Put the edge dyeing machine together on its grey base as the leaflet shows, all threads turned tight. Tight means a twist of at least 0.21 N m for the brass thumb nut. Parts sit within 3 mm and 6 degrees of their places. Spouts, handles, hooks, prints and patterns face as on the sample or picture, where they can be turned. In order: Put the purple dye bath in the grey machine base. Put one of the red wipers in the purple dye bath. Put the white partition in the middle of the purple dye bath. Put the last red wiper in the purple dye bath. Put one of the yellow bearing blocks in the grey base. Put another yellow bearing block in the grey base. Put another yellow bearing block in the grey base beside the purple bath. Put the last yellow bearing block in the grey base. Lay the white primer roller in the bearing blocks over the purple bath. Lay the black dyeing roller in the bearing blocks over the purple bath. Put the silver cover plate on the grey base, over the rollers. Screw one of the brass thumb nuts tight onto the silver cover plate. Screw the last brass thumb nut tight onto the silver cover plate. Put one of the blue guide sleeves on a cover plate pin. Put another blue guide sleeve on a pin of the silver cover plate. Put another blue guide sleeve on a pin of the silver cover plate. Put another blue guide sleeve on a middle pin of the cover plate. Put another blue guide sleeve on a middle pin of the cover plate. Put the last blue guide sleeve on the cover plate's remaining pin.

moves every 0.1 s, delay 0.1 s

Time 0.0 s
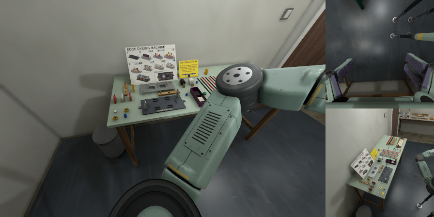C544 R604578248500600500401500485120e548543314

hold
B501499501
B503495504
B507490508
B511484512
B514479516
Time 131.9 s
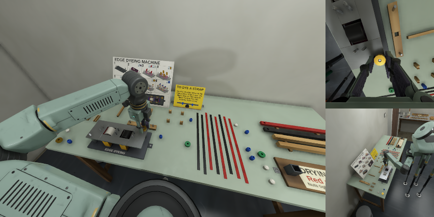C544 R476614336500600500554500584028e412559273

R500500500499556500500e498520507
R500500500500556500500
R500500500500556500500e500503501
R500500500500555500500
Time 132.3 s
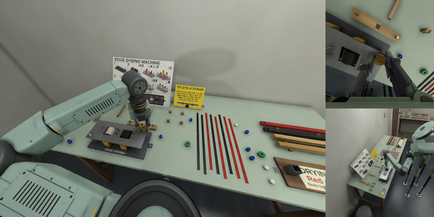C544 R476614336500600500599500516028e411567275

R500500500500555500500e500500500
R500500500500555500500e501494499
R500500500500555500500
R500500500500555500500e500505502
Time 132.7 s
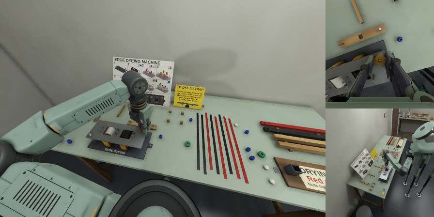C544 R476614336500600500579500439028e411566275

R500500500500556500500e500497499
R500500500500555500500
R500500500500556500500e500505502
R500500500500556500500e500497499
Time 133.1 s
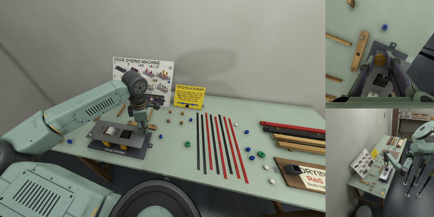C544 R476614336500600500510500400028e411567275

R500500500500555500500
R500500500500555500500e500497499
R500500500500555500500e500495498
R500500500500556500500
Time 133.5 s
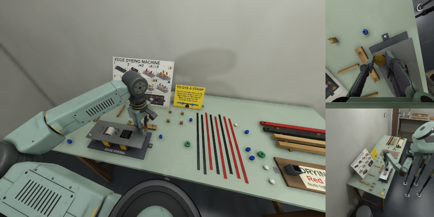C544 R476614336500600500434500425028e411567275

R500500500500555500500e500502501
R500500500500556500500e500497499
R500500500500556500500
R500500500500554500500
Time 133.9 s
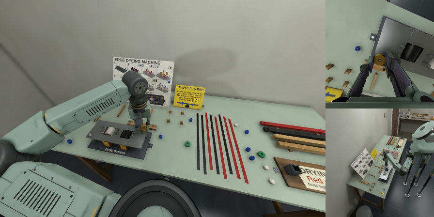C544 R476615336500600500400500498028e411566275

R500500500500552500500
R500500500500532500500
R500500500500512500500
hold
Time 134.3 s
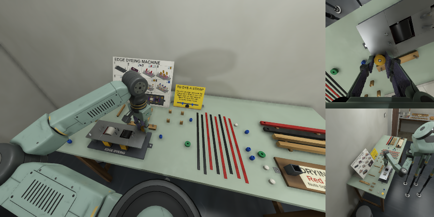C544 R476614336500600500421500561028e411572277

hold
R500500500500499500510
R500500500500499500509
hold
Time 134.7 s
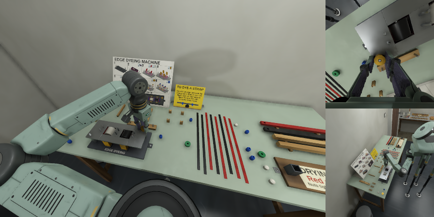C544 R476614336500600500422500563028e411572277

hold
R500500500500497500500
R500500500500478500500
R500500500500456500500
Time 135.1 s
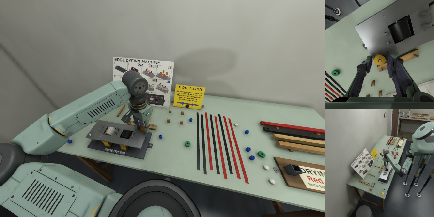C544 R476614336500600500421500561037e411572277

R500500500500446500500e501481495
R500500500500444500500
R500500500500445500500
R500500500501444500500
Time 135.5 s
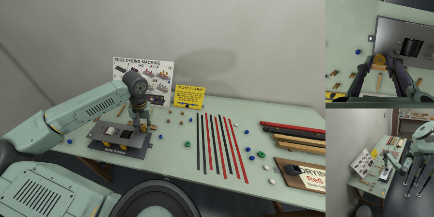C544 R476615336500600500400500494037e411565275

R500499501501445500500
R500499500500444500500
R500500500500444499500
R499500500500444500500e505477493
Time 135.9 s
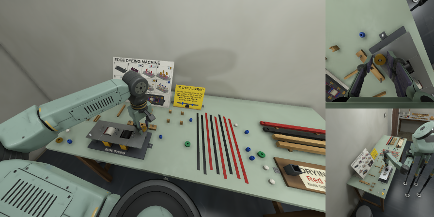C544 R476615336500600500436500423037e412558273

R499500500500446500500
R500500500500444500500e502493498
R500500500500443500500e500499499
R500500500500445500500e498505500
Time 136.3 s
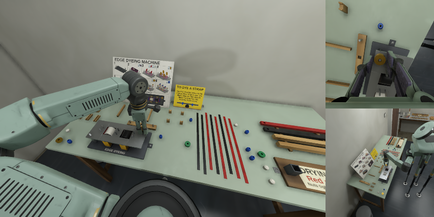C544 R476615336500600500513500401037e414550271

R500500500501445500500e500500499
R500500500501445500500e500500499
R500500500500444500500e500499500
R500500500500444500500e500497499
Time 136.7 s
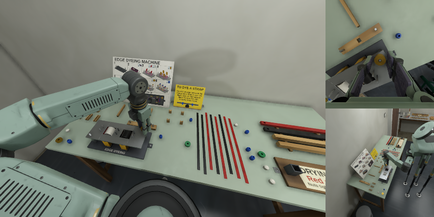C544 R476614336500600500581500442037e414550270

R500500500500444500500e500500500
R500500499500444500500e500500499
R500500500500444500500e498504500
R500500500500444500500
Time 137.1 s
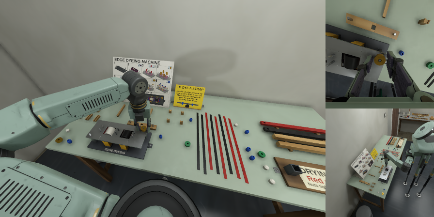C544 R476614336500600500598500520037e414550270

R500500500500444500500e499501500
R500500499500443500500e500500500
R501500500500444500500e498505501
R500500500500444500500e500500500
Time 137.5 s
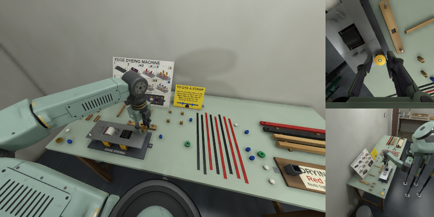C544 R476615336500600500552500585037e414550270

R500500500500443500500
R500500500500448500500
R500500500500468500500
R500500500500488500500
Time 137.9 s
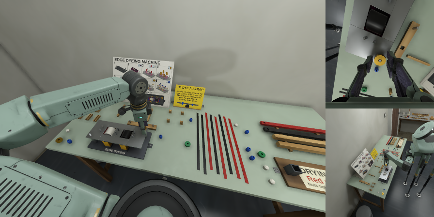C544 R476615336500600500474500597037e415546270

hold
R500500500500500500463
hold
hold
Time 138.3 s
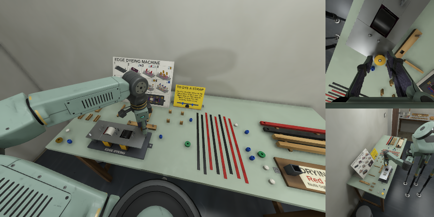C544 R476615336500600500464500593036e416544269

hold
hold
hold
R500500500500504500500
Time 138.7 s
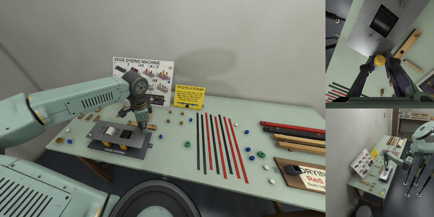C544 R476615336500600500464500593028e416544269

R500500500500523500500
R500500500500544500500e493520504
R500500500500554500500
R500500500500555500500
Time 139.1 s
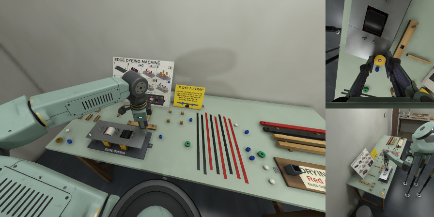C544 R476615336500600500496500600028e414549270

R500500500500555500500
R500500500500556500500e495524506
R500500500500556500500
R500500500500556500500
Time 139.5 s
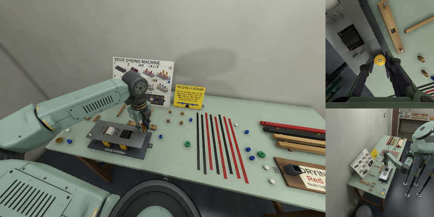C544 R476615336500600500570500571028e412558272

R500500500499556500500
R500500500499555500500
R500500500500556500500
R500500500500556500500e500502501
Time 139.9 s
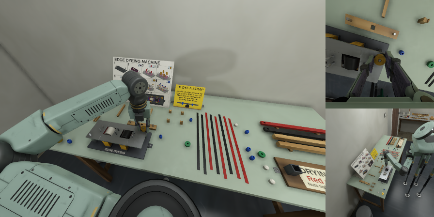C544 R476615336500600500600500498028e411566275

R500500500500555500500
R500500500500556500500e500495498
R500500500500556500500e500495498
R500500500500555500500
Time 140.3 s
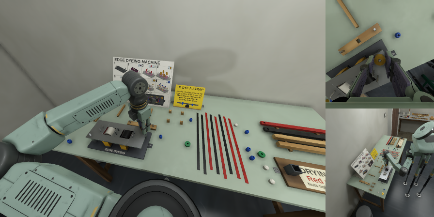C544 R476615336500600500566500425028e411567275

R500500500500557500500e500503501
R500500500500556500500e500497499
R500500500500556500500
R500500500500556500500e500500500
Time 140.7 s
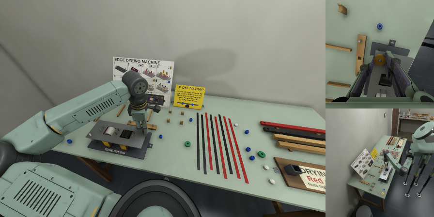C544 R476615336500600500490500400028e411567275

R500500500500556500500e500497499
R500500500500556500500
R500500500500556500500e500501500
R500500500500556500500e500495498
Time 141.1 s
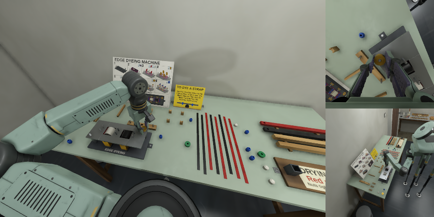C544 R476615336500600500420500440028e411568275

R500500500500556500500
R500500500500556500500
R500500500500555500500
R500500500500551500500
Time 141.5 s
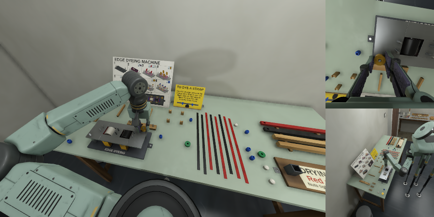C544 R476615336500600500402500518028e411570276

R500500500500534500500
hold
R500500500500502500500
hold
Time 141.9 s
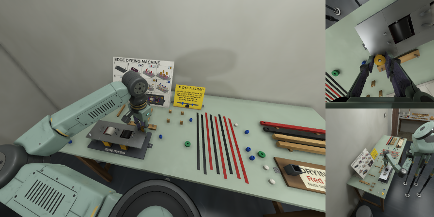C544 R476615336500600500422500563028e411574277

R500500500500500500510
R500500500500500500509
hold
hold
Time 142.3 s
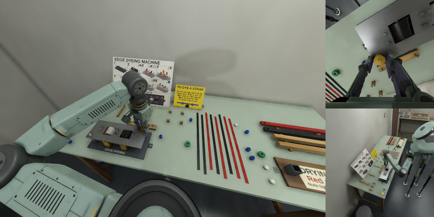C544 R476615336500600500422500563036e411574277

R500500500500496500500
R500500500500477500500
R500500500500457500500
R500499500500447500500
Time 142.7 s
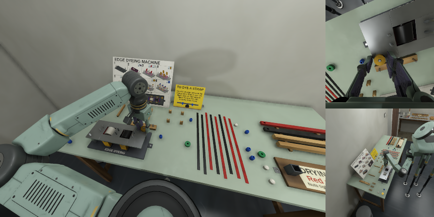C544 R476615336500600500410500544037e411573277

R500499500500444500500
R500500500500444500500
R500500500500443500500
R500500500500444500500
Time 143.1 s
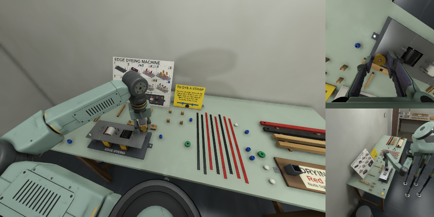C544 R476615336500600500407500464037e411566275

R500500501500444500500e502478493
R500500501501444500500
R500499500501445500500
R499500499500446500500
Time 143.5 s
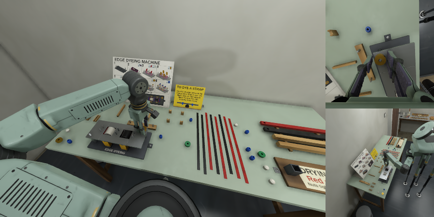C544 R476615337500600500463500407037e412557273

R499500500500444499500
R500500500500444499500e501495498
R500500500500445500500e500498499
R500500500500445500500e500500500
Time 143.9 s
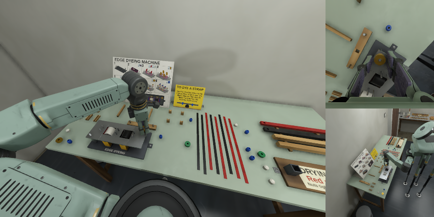C544 R476615336500600500543500410037e414551271

R500500500500445500500e500500500
R500500500500445500500e501497499
R500500500500445500500e500501500
R500500499500446500500
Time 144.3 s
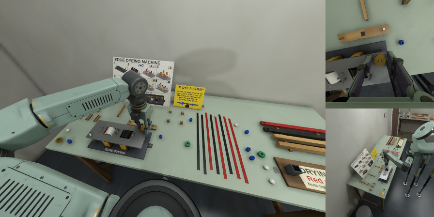C544 R476615336500600500595500470037e414550271

R500500499500445500500e499502500
R500500500500445500500e500501501
R500500500500444500500e499505502
R500500500500444500500e500500500
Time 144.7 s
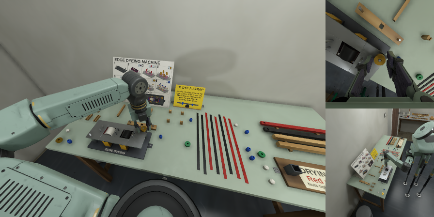C544 R476615336500600500587500549037e414550270

R500500500500444500500e500500500
R500500500500445500500e501498500
R500500500500444500500e502496500
R500500500500444500500e500500500
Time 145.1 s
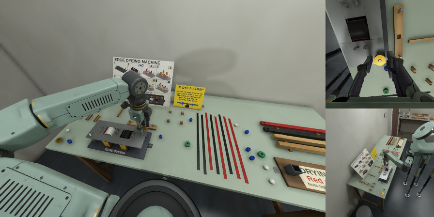C544 R476615336500600500522500597037e414550270

R500500500500449500500
R501500500500467500500e502495500
R501500500500488500500
R500500500
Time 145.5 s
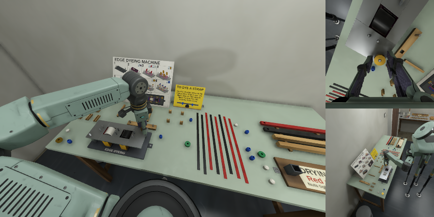C544 R476615336500600500464500593037e415548270

R500500500500500500463
hold
R500500500
hold
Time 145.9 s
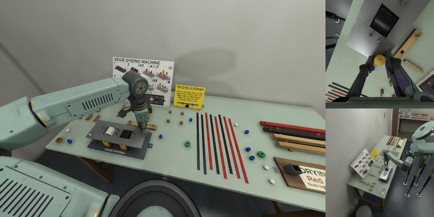C544 R476615336500600500463500593029e415548270

hold
hold
R500500500500504500500
R500500500500522500500
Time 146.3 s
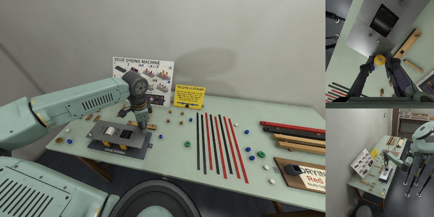C544 R476615336500600500464500593028e415548270

R500500500500542500500
R499500500500552500500
R499500500500554500500e494522504
R499500500500554500500
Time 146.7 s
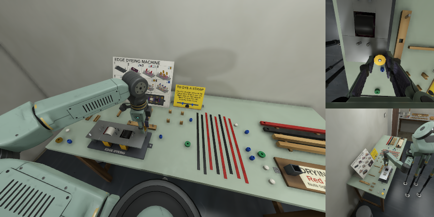C544 R476615336500600500524500597028e413553271

R499500500500553500500
R499500500500554500500
R499500500500554500500e498520506
R499500500500554500500
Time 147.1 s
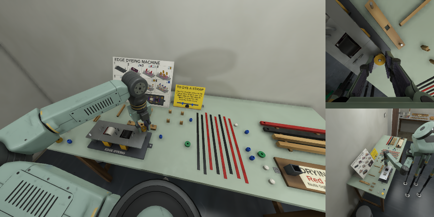C544 R476615336500600500586500552028e411562273

R500500500500554500500
R500500500500553500500e501497500
R500500500500554500500
R500500500500553500500e500503501
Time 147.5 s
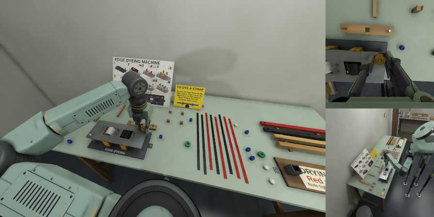C544 R476615336500600500597500475028e411567275

R500500500500554500500e500497499
R500500500500554500500
R500500500500554500500
R500500500500554500500e500499500
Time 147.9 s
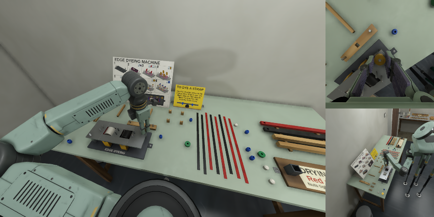C544 R476615336500600500551500414028e411567275

R500500500500554500500e501493499
R500500500500553500500
R500500500500554500500e500497499
R500500500500553500500
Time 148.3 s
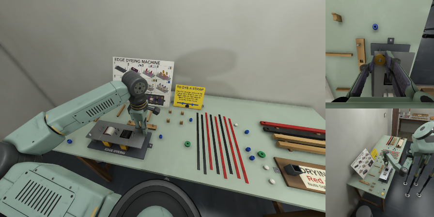C544 R476615336500600500473500404028e411568275

R500500500500549500500
R500500500500532500500
hold
hold
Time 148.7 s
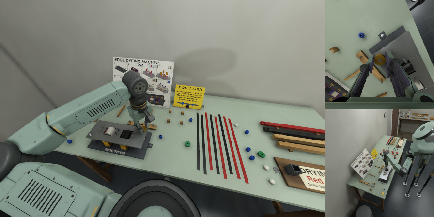C544 R476615336500600500425500434028e411569276

hold
R500500500500500500510
R500500500500500500509
hold
hold
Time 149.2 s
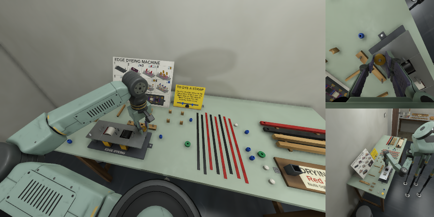C544 R476615336500600500425500434032e411570276

hold
hold
R500500500500492500500
R500500500500478500500
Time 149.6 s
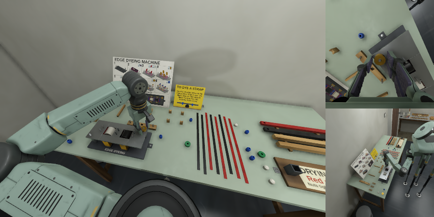C544 R476615336500600500426500433037e411569276

R500500500500469500500
R500500500500465500500
R500500500500472500500
R500500500500486500500
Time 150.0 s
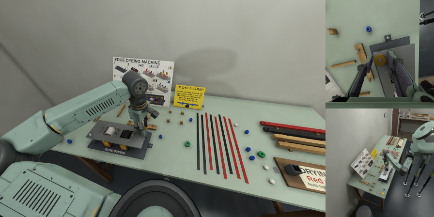C544 R476615336500600500462500407037e411566275

hold
hold
R500500500500501500463
hold
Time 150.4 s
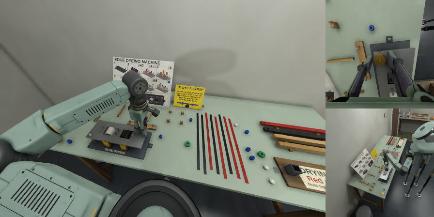C544 R476615336500600500469500405037e411565275

hold
hold
hold
hold
